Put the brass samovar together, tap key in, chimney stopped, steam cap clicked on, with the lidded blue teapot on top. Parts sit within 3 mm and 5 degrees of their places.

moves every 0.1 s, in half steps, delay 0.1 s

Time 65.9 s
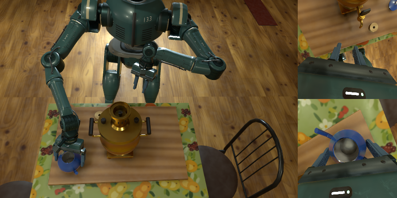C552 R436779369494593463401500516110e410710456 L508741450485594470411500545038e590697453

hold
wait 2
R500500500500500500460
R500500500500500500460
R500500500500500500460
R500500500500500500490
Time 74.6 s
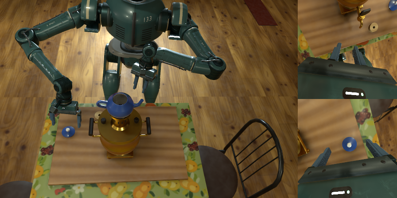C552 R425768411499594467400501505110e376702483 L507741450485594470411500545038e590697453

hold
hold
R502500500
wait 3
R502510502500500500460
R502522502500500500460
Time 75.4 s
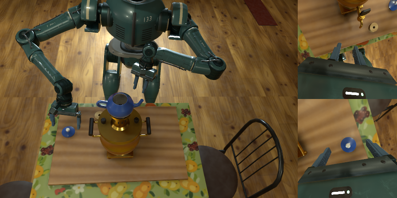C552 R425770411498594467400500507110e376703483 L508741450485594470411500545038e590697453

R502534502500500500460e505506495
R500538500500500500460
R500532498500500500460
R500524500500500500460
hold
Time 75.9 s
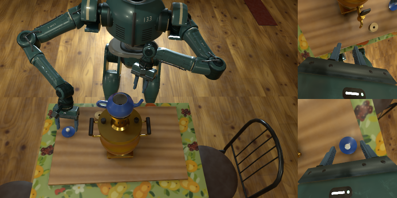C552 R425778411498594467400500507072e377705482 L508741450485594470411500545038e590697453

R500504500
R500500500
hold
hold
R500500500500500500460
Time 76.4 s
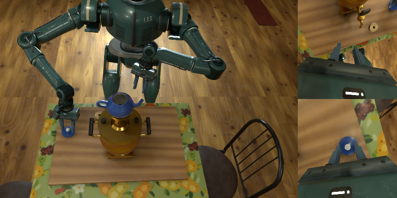C552 R425780411498594467400500507041e378706482 L508741450485594470411500545038e590697453

hold
hold
hold
hold
hold
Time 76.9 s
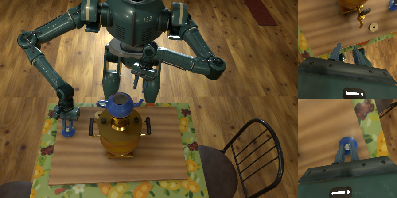C552 R425780411498594467400500507017e378706482 L508741450485594470411500545038e590697453

R500490500
R502470500
R510442499500496500500
R524418499500494498500
R536400499500492498500
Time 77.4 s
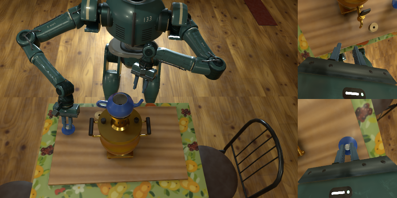C552 R427772411498594467400500505016e377704483 L507741450485594470411500545038e590697453

R542394502502490500500
R546394502502488500500e509462477
R548394501500488500500e511460475
R549392499500490500500e516460472
R548394501500490500500
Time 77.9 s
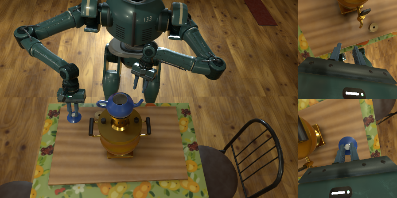C552 R438744411501594467400500496016e378695478 L508741450485594470411500545038e590697453

R548394501500490500500
R550396501500490500500
R550396501500490500500
R550396501500490500500
R549396499500490500500
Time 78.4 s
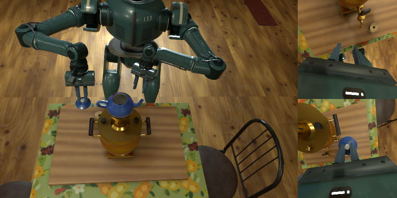C552 R451716412504594467401500487016e386684469 L508741450485594470411500545038e590697453

R551394499500488500500e544440472
R553398497500488498500e550440473
R555398497500490498500
R559400494500490500500e562436478
R566404491500490500500e569424485
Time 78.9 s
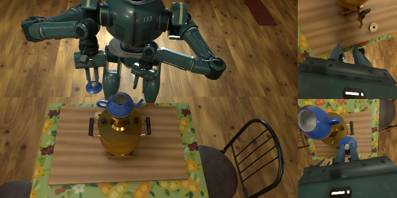C552 R465689411508594468403500477016e398670461 L507741450485594470411500545038e590697453

R573426482500490500500e575438484
R581456471498490500500
R573488466498492500500
R556506471498494500500
R533512482
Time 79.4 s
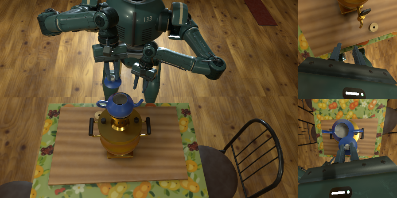C552 R484676405510594469405500469016e418657457 L508741450485594470411500545038e590697453

R515508492
hold
hold
hold
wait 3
R504502482
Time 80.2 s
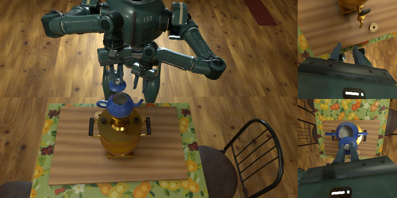C552 R487677403510594468405500468016e422657455 L508741450485594470411500545038e590697453

R509504465
R513510453498500500500
R513516453
R509520467
R506522485498500500500
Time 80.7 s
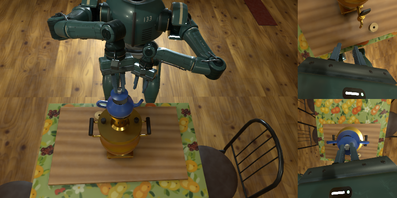C552 R490680394511594468405500468016e429658453 L508741450485594470411500545038e590697453

R503522494
R500520500
R498512500
hold
hold
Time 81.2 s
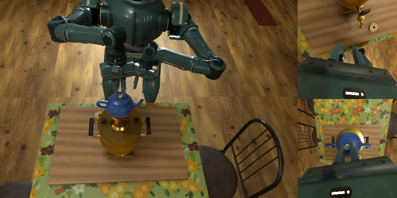C552 R490684393511594467405500468016e428660453 L508741450485594470411500545038e590697453

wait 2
R500502500500500500540
R500500500500500500540
R500498500500500500540
R500496500500500500540
R500498500500500500540
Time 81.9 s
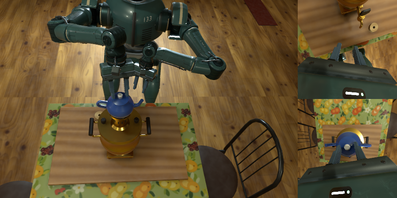C552 R490684393511594467405500468044e428660453 L508741450485594470411500545038e590697453

R500496500500500500540
R497484506500500500540
R496470514500500500540
R492458529500500500535
R488456545
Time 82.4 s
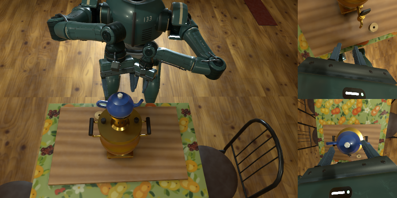C552 R489678396511594467405500468093e427658454 L508741450485594470411500545038e590697453

R481468568
R474482587
R471488593502500500500e437478534
R474488589e442474536
R480492570
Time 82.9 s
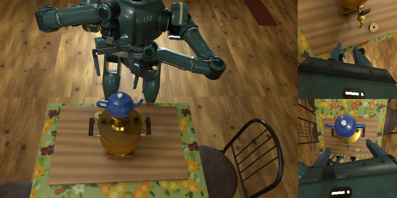C552 R482672417511594467405500468110e413653461 L507741450485594470411500545038e590697453

R487496547
R495498522
R499500508
hold
hold
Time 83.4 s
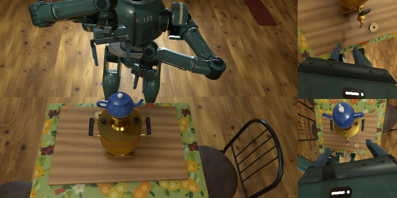C552 R481672423511594467405500468110e410652462 L508741450485594470411500545038e590697453

hold
hold
hold
hold
hold
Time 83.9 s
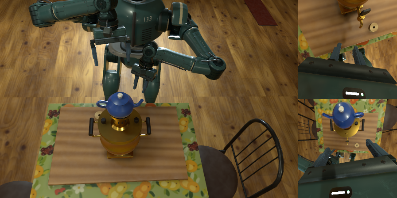C552 R481672423511594467405500468110e410652462 L508741450485594470411500545038e590697453

hold
hold
hold
hold
hold
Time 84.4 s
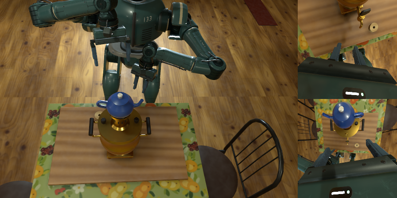C552 R481672423511594467405500468110e410652462 L508741450485594470411500545038e590697453

done
